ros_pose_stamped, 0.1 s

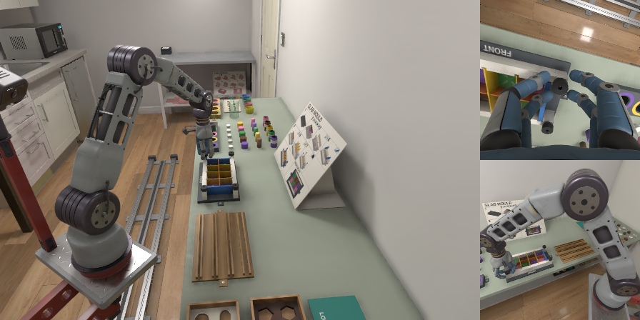R 889 46 65, 0 0 -100, 60 80 0, 29, tips 18 -22 147, 18 23 147, -18 19 146, -18 -20 146. Base. Camera -8 -715 708, 73 47 -50, 54 -84 -1
pose: {position: {x: 0.8889, y: 0.0458, z: 0.0649}, orientation: {x: -0.319, y: -0.948, z: -0.001, w: 0.001}}
gripper: {position: 0.0291}
thumb: {thumb_x: 0.0181, thumb_y: -0.0223, thumb_z: 0.1467}
index: {index_x: 0.0184, index_y: 0.0228, index_z: 0.1467}
middle: {middle_x: -0.0184, middle_y: 0.0195, middle_z: 0.1461}
ring: {ring_x: -0.0184, ring_y: -0.0199, ring_z: 0.1458}
base: {forward: 0.0000, left: 0.0000, turn_left: 0.000}

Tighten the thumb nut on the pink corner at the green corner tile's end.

pose: {position: {x: 0.8890, y: 0.0454, z: 0.0646}, orientation: {x: -0.320, y: -0.948, z: -0.001, w: 0.001}}
gripper: {position: 0.0288}
thumb: {thumb_x: 0.0181, thumb_y: -0.0228, thumb_z: 0.1469}
index: {index_x: 0.0184, index_y: 0.0232, index_z: 0.1467}
middle: {middle_x: -0.0184, middle_y: 0.0215, middle_z: 0.1468}
ring: {ring_x: -0.0184, ring_y: -0.0220, ring_z: 0.1465}
